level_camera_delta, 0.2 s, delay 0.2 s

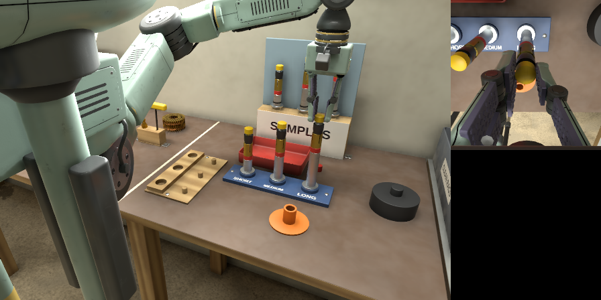R 212 258 668, -1 100 0, 90 0 -43, 20. Base. Camera 1236, 0 47 88, 100 1 0

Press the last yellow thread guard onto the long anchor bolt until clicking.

R500516500500500500481 B500500500
